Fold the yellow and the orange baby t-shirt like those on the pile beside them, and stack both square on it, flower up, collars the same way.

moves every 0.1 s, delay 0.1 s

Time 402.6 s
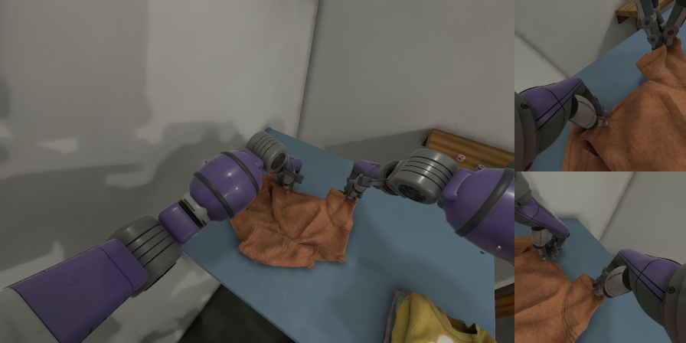C547 R564620337486599501508500600000t514542625i522550626m504549626r488547622e616562254 L528634353501600493443495418000t515464626i522450626m504450627r487453622e460590285 E508548

L498494500501500499500t506453472i496528485m502516490
L498490500502500498500t506453472
L497489500502500498500
L496487500503500498500
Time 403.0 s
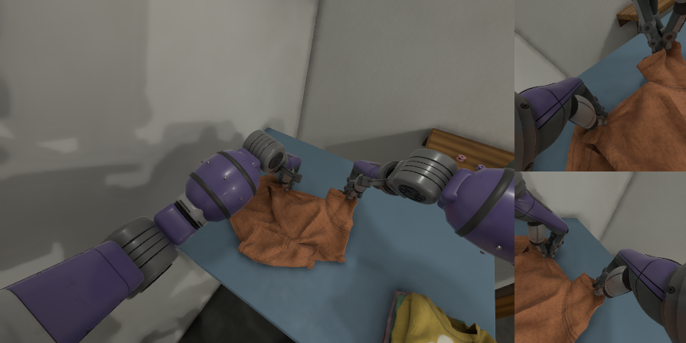C547 R564620337486599501508500600000t514542625i522550626m504549626r488547622e616562254 L527631353503600495443498418000t514461625i522450626m504451626r487453622e458590285 E508548

L496487500
L496488500502500499500
L497489500502500498500
L497491500
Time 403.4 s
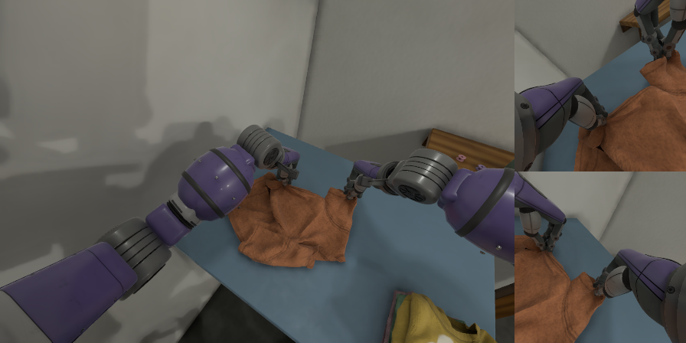C547 R564620337486599501508500600000t514542625i522550626m504549626r488547622e616562254 L525626353505600499443502418000t513460624i522450626m504450626r487453622e455590284 E508548

L498494500501500499500
L499496500
hold
hold
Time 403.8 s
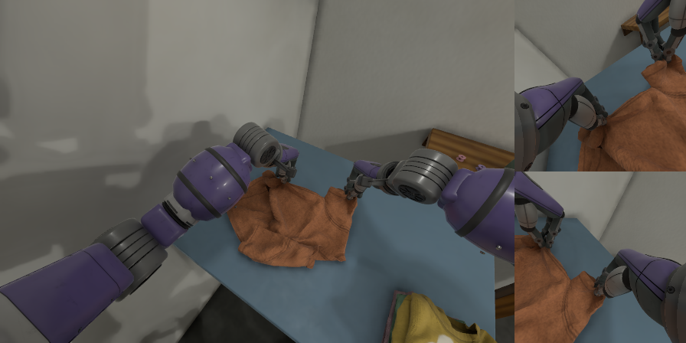C547 R564620337486599501508500600000t514542625i522550626m504549626r488547622e616562254 L525624353506600499443503418000t513460624i522450626m504450626r487453622e454591284 E508548

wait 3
R499500501 L499500501
R497500504 L497500503500499500500 B498500497
R495500508500499500500 L494500506 B495499495
R493500510500498500500 L492500508501498500500 B493499492
R490500512500498500500 L489500510501498500500 B491498490
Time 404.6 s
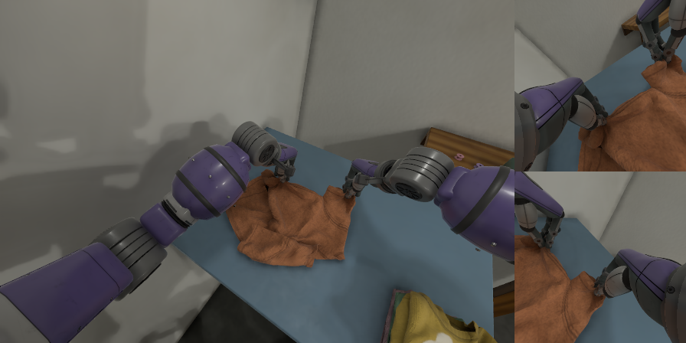C547 R562620339486599501507500600000t514542625i522550626m504549626r488547622e614563255 L523624355506600500444503417000t513460624i522450626m504450626r487453622e453590284 E508548

R489500515500498500500 L487500512500497500500 B490498488
R486500518500497500500 L485500514500497500500 B488498486
R485500520501497500500 L483499515500497500500 B487498484
R482500521500497500500 L481499516500497500500 B485497482
